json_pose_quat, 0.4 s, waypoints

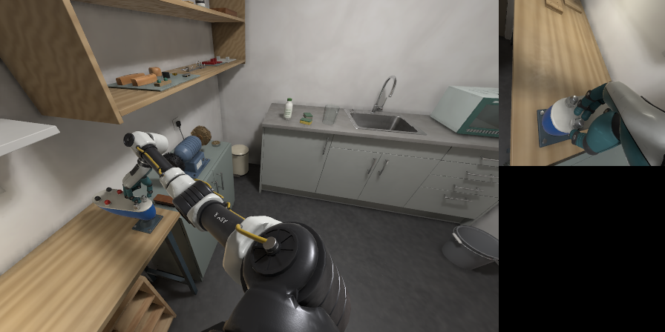R 595 -368 1026, 0 1 -100, 47 88 1, 22, tips 15 28 124, 24 65 125, 6 65 126, -10 40 66, -21 39 60. Base. Camera 30 -86 1535, 31 -74 -60, -92 -39 1
{"arm": {"position": [0.595, -0.368, 1.026], "rotation": [0.001, 0.241, 0.971, 0.003], "gripper": 0.022, "thumb": [0.015, 0.028, 0.124], "index": [0.024, 0.065, 0.125], "middle": [0.006, 0.065, 0.126], "ring": [-0.010, 0.040, 0.066], "little": [-0.021, 0.039, 0.060]}, "base": [0.000, 0.000, 0.000]}

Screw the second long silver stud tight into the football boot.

{"arm": {"position": [0.596, -0.367, 1.026], "rotation": [-0.001, 0.172, 0.985, 0.004], "middle": [0.006, 0.065, 0.125], "ring": [-0.010, 0.040, 0.065]}}
